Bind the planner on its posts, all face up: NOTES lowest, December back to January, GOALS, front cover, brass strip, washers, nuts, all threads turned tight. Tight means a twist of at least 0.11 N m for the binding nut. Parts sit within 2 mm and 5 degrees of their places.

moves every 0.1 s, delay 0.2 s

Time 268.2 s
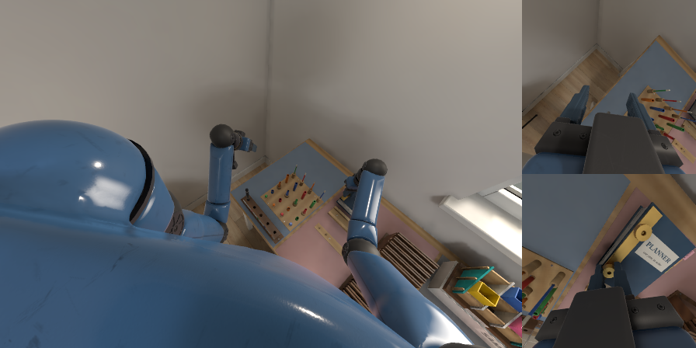C559 R605694331500600500594500466020e571640259 L485650372526583550594491467070e458651281

R500500500500556500500
R500500500500556500500
R500500500500556500500
R500500500500556500500
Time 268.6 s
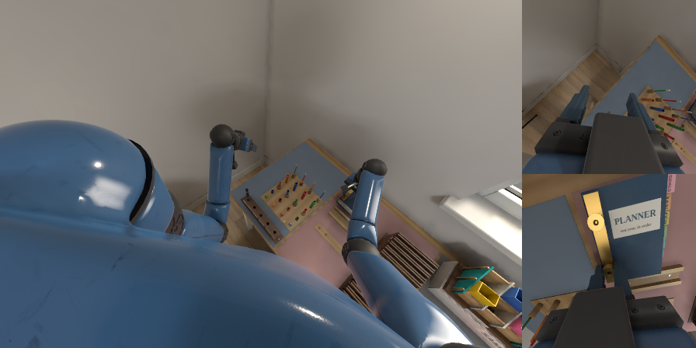C559 R604695331500600500527500404020e571640259 L485650372526583550594491467070e458651281

R500500500500556500500
R500500500500555500500
R500500500500554500500
R500500500500547500500
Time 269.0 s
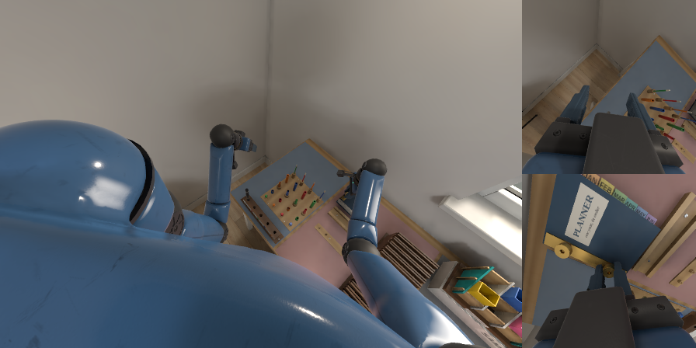C559 R604695331500600500446500416020e571640259 L485650372526583550594491467070e458651281

R500500499500538500500
R500500499500532500500
R500500499500529500500
R500500500500527500500
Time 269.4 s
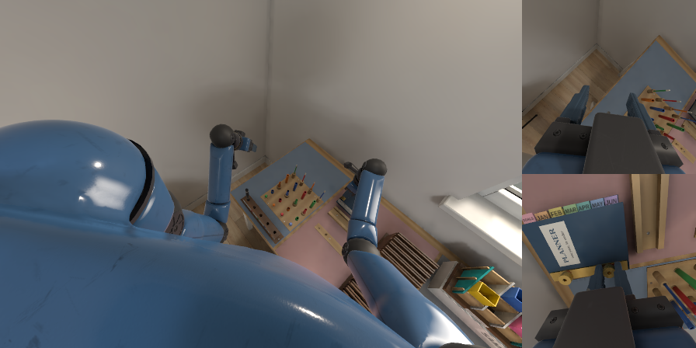C559 R604695331500600500412500452021e571640259 L485650372526583550594491467070e458651281

R500500500500525500500
R500500500500522500500
R500500500500520500500
R500500500500513500500
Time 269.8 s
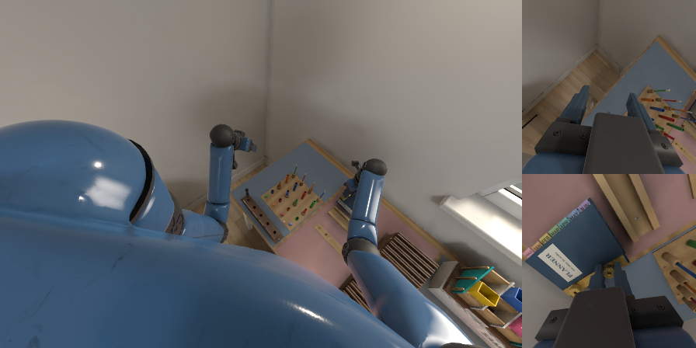C559 R605695331500600500401500486020e571640259 L485650372526583550594491467070e458651281

hold
hold
R500500500500501500513
hold
hold
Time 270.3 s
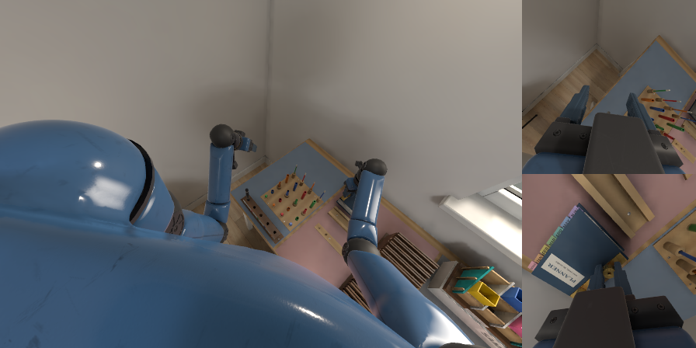C559 R605695331500600500400500497021e571640259 L485650372526583550594491467070e458651281

hold
R500499500
R500496500
R500491500
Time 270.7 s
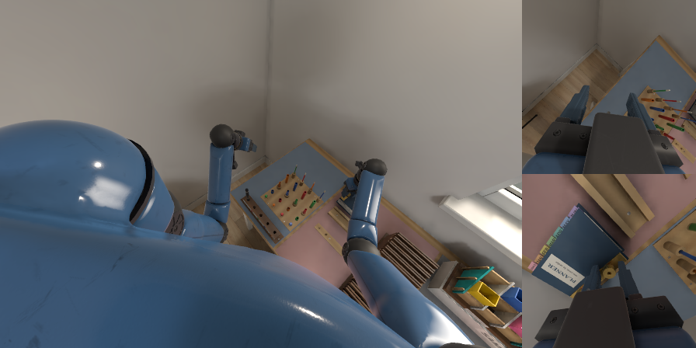C559 R604695331500600500400500498034e571640259 L485650372526583550594491467070e458651281

R500485499
R501481498501500500516
R505480494
R511481489502500500500
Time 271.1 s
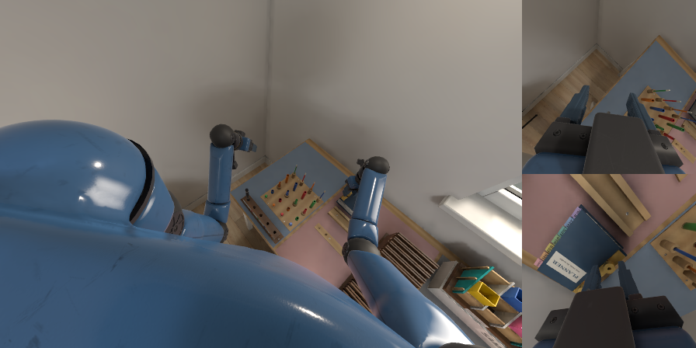C559 R605688331500600501400500498034e571640259 L485650372526583550594491467070e458651281

R517482484504500499500
R521482479505500499500
R523482476505500498500
R524483475506500497500
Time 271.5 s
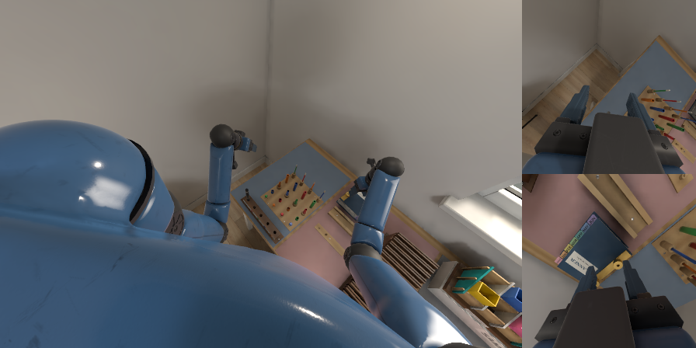C559 R611680324501600506400501498050e572642253 L485650372526583550594491467070e458651281

R524484475506500497500
R523484475506500497500
R522485476505500497500
R521487478505500496500
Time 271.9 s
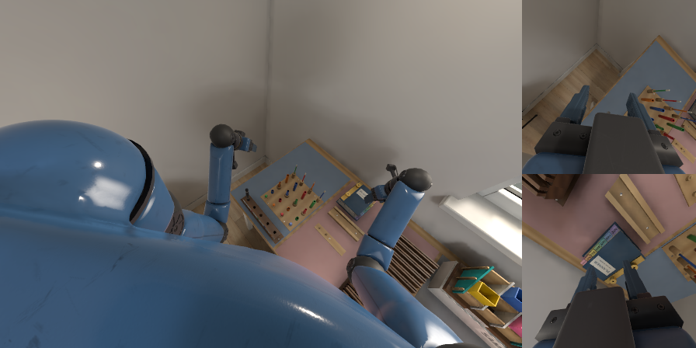C559 R623672311506598516400507499050e573645245 L485650372526583550594491467070e458651281

R518489481504500496500
R513492485503501497500
R507496492502501499500
hold
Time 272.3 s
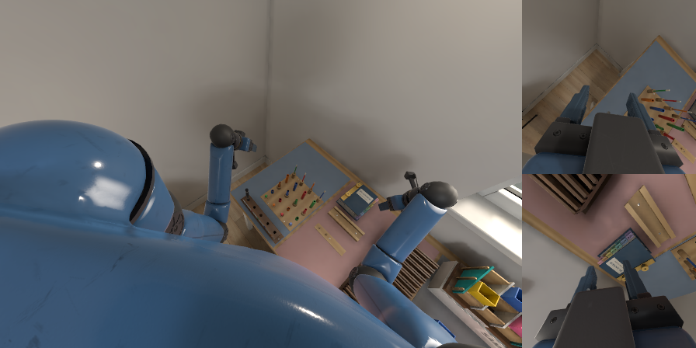C559 R629668304511597522401511499050e573647240 L485650372526583550594491467070e458651281

R501499500
hold
hold
hold
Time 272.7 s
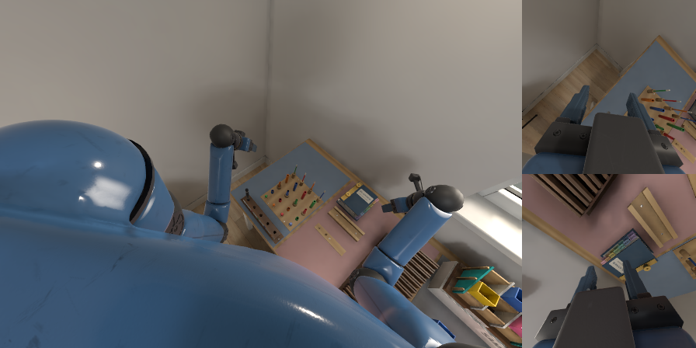C559 R630668304511597522401511500050e574647239 L485650372526583550594491467070e458651281

hold
hold
hold
hold
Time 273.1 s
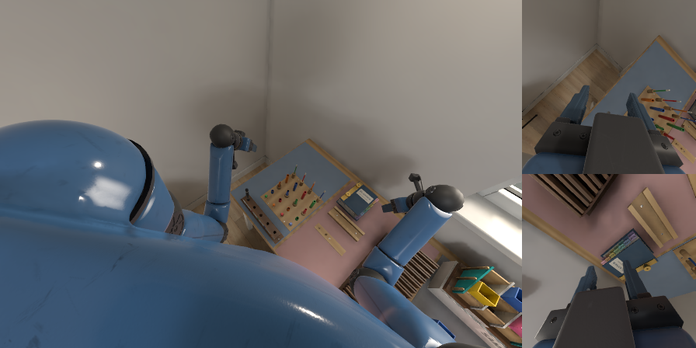C559 R630668304511597522401511500050e574647239 L485650372526583550594491467070e458651281

hold
hold
hold
hold
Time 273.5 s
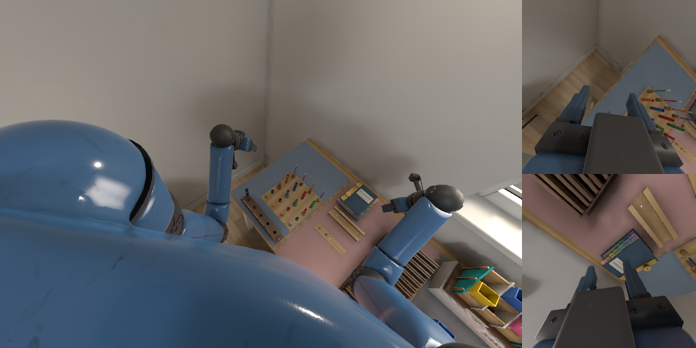C559 R630668304511597522401511500050e574647239 L485650372526583550594491467070e458651281

done
